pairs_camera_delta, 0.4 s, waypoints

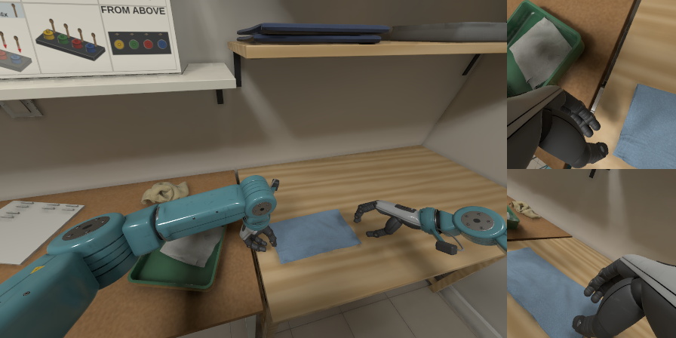R 345 177 525, -39 68 62, -41 -73 54, 32, tips 15 23 124, 21 70 125, 4 70 126. L 43 220 497, 59 70 41, 78 -35 -52, 20, tips 15 -29 124, 21 -64 125, 4 -64 126. Base. Head -12 38. Camera 552, 0 -79 -62

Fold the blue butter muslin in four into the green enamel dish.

R: position x=-4 y=-2 z=-2 rotation rx=+0.0 ry=-0.7 rz=-1.2 grip=-1 thumb thumb_x=+0 thumb_y=+0 thumb_z=+0 index index_x=+0 index_y=+0 index_z=+0 middle middle_x=+0 middle_y=+1 middle_z=+0 | L: position x=-2 y=-11 z=-3 rotation rx=-1.2 ry=+1.7 rz=+4.3 grip=+1 thumb thumb_x=+0 thumb_y=+0 thumb_z=+0 index index_x=+0 index_y=+0 index_z=+0 middle middle_x=+0 middle_y=+0 middle_z=+0 | base forward=+0 left=+0 turn_left=+0.0 | head pan=-0.2 tilt=+0.0
